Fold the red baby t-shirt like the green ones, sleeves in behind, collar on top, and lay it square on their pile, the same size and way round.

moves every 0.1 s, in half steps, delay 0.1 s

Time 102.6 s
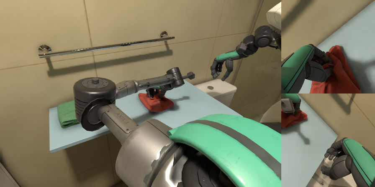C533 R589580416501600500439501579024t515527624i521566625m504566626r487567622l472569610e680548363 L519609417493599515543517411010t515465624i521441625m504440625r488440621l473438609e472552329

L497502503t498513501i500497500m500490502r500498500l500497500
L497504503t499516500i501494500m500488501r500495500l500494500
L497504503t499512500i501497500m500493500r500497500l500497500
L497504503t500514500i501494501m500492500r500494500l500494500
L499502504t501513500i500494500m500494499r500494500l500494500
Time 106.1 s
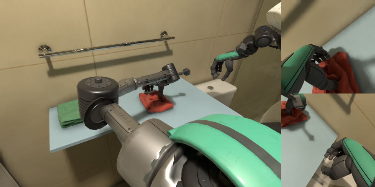C533 R589580416501600500439501579024t515527624i521566625m504566626r487567622l472569610e680548363 L516608423493599515543516411069t515496624i521412625m504412625r487411621l472409609e473552331

L501494498t500499500r500501500l501501500
L501486498t500496500i500502500r500505500l500505500
L501478498500502500500t500500499i500501500r500501500l500504500
L501470498498504499500t500498500i500502500m500501500r500502500l500502500e497480497
L501466498498504499500l500498500
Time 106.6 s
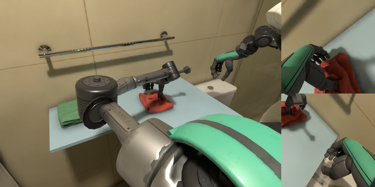C533 R589580416501600500439501579024t515527624i521566625m504566626r487567622l472569610e680548363 L516604423493599514542516411066t515494624i521414625m504413625r487415621l473414609e473550330

L501464498498504499500t500495500i500502500r500504500l500502500
L499466496498504499500t500499500i500501500r500501500l500502500
L499468496498506499500t500497500i500502500m500501500r500503500l500503500
L498474493498506499500t500491500i500506500m500504500r500504500l500503500
L496478491496510499500t500498500i500502500m500503500r500501500l500499500
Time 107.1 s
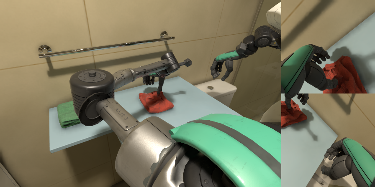C533 R589580416501600500439501579024t515527624i521566625m504566626r487567622l472569610e680548363 L516596422494599513538514409058t515489624i521417625m504415625r487418622l473417609e471547328

L492480485496514499500t500494500i500503500r500503500l500503500
L487480480496520499500t500501500i499500500m500503500r500501500l500502500
L482480474496524499500i500501500m500501500l500501500
L479480471494528498500t499500500l500499500e467488462
L478482469494530498500t500494500i500504500m500501500r500502500l500501500
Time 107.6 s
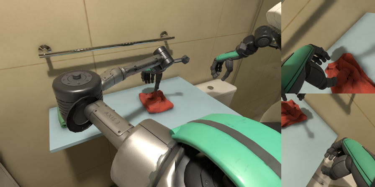C533 R589580416501600500439501579024t515527624i521566625m504566626r487567622l472569610e680548363 L512591415498600510518510402053t515486624i521420625m504418625r487420622l472418609e464545321

L476484466494532498500t500498500i500503500m500504500l500502500
L474484466494534498500t501493500i500504500m500503500r500503500l500504500
L474486466494534500500t500501500i500501500m500501500r500501500l500501500
L474488468496534501500t500499500i500503500m500505500r500502500l500503500
L476490468496532501500t500496500i500503500m500502500r500502500
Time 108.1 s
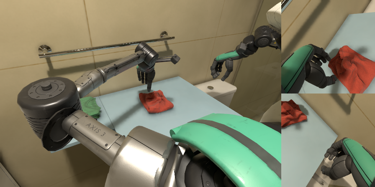C533 R589580416501600500439501579024t515527624i521566625m504566626r487567622l472569610e680548363 L506587407500600506488506401044t515482624i521424625m504423625r487423622l472422609e456545310

L477492471496530501500t500501500i500501500m500501500r500501500l500501500
L479494471496530501500t500498500i500502500m500504500r500503500l500502500
L478498473496530501500t500493499i500504500m500503500r500504500l500504500
L477496473496532501500t499500500i500501500m500501500r500501500l500501500e487502471
L477496473498534501500t500497500i500503500m500504500r500503500l500503500
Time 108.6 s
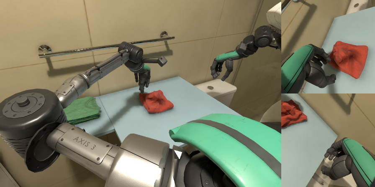C533 R589580416501600500439501579024t515527624i521566625m504566626r487567622l472569610e680548363 L500586399500600502462502408036t515477624i521428625m504426625r487427622l472425609e452546302

L475496470498534501500t500496499i500503499m500502499r500503500l500503500
L475498470498534499500t500501500i500501500m500501500r500502500l500501500
L477498471498532499500t500498500i500503500m500504500r500503500l500503500
L478498473498530501500t500493499i500504500m500502500r500503500l500503500
L481498478498528501500t500501500i500500501m500501500r500501500l500501500
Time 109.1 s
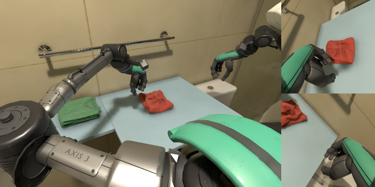C533 R589580416501600500439501579024t515527624i521566625m504566626r487567622l472569610e680548363 L495585393501600501439501421029t515474624i521432625m504430625r488431622l472429609e450549296

L485500481498524501500t500498500i500502500m500503500r500502500l500502500
L487500486498518501500t501494499i500505499m500503500
L493498490499512502500t500502501i500502500m499500500r500501500l500501500
L497500495500506500500t500499500i500501500m500501500r500501500l500501500
L499500498t500491498i500505499m500504499
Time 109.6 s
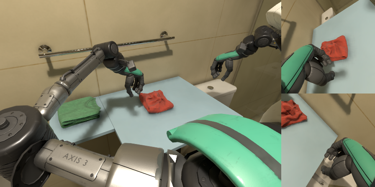C533 R589580416501600500439501579024t515527624i521566625m504566626r487567622l472569610e680548364 L492585389500600501428500431024t515472624i521435625m504432625r488433622l472431609e450550295

Lt500501500i500499500m501500500
Lt500502501m500501500
Li500497501
L502500501500498500500
L506500502500494500500t500499500i500501500r500501500l500501500
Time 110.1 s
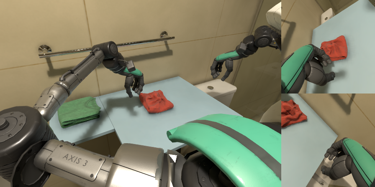C533 R589580416501600500439501579024t515527624i521566625m504566626r487567622l472569610e680548364 L492585389500600500428500430024t515472624i521434626m504434625r488433622l472431609e450550295

L512500503500488500500t500499500m500501500
L515502506500484500500t500498500i500502500
L521504508502478499500t500498499m500499500r500502500l501503500e501490502
L524504511502474499500t500492498i500504499m500501500r500504500l501504500e501488502
L528502512502470499500t500498500i500503500m500503500r500503500e501488502
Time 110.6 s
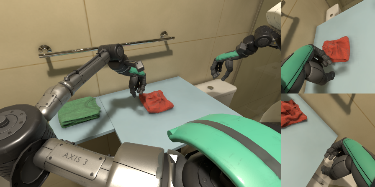C533 R589580416501600500439501579024t515527624i521566625m504566626r487567622l472569610e680548363 L497586392501600501443501418016t515467623i521438625m504435625r488437622l473435609e450548295

L532506511502468499500t500495499i500504499m500501500r500503500l500503500
L532506513502466499500t500504501i500499500r500501500l499500500
L532506513502466499500t500499501i500502500m500504500r500502500l500502500
L530506512502466499500t500494498i500504499m500503499r500502500
L530506511502468499500t500501500i500499500m500500501r500501500l500501500
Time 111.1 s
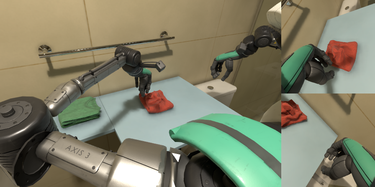C533 R589580416501600500439501579024t515527624i521566625m504566626r487567622l472569610e680548363 L504588395501600503467503406012t515466624i521441625m504439625r488439622l473437609e451546299

L528508510502470501500t500499500i500501500m500503500r500501500l500501500
L530510511502470501500t500495499i500502500m500502500r500501500l500502500
L532512511502468501500t500502501i500498501m500501500l500501500e516490533
L534514512502466499500t500499500i500499500m500501500r500501500l500501500e520488539
L536516512502464499500t501494498i500503499m500503499r500501500
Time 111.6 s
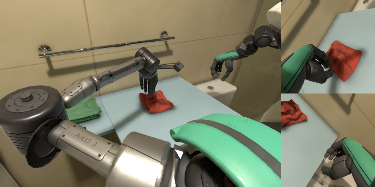C533 R589580416501600500439501579024t515527624i521566625m504566626r487567622l472569610e680548363 L512591398500600504494504400010t515465624i521440625m504440625r488441622l472439609e455544306

L536516512502464501500t500499501i500503500m500503500r500501500l500501500
L536518512502464501500t500497500i500502500m500501500
L534518512502466501500t499505502i500498501m500499501
L530520511502470499500t500502500i500500501m500500501
L524520509502476501500
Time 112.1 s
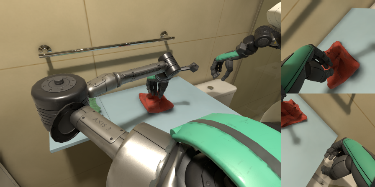C533 R589580416501600500439501579024t515527624i521566625m504566626r487567622l472569610e680548363 L521595401499600506524506403007t515463624i521442626m504442625r488442622l472440609e462545318

L519520505502482501500t500501500i500501500m500501500
L513520504502488501500
L506520502502492501500
L502520501
L501524498502500501500
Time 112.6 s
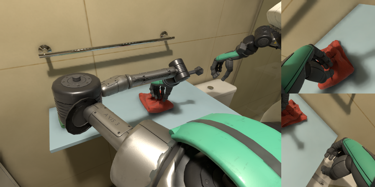C533 R589580416501600500439501579024t515527624i521566625m504566626r487567622l472569610e680548363 L523601402497600507535507406007t515464624i521443626m504442626r488442622l472440609e466547323

L501526498e500506500
L501526498502500501500
L500522500504500501500
L500522500
L500520500
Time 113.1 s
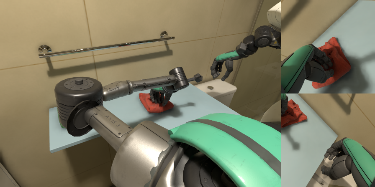C533 R589580416501600500439501579024t515527624i521566625m504566626r487567622l472569610e680548363 L523607402497600509534510407007t515464624i521443626m504443625r488442622l472440609e466550323

L501516498
L500510500502500501500
L500506500
hold
Lm500499500
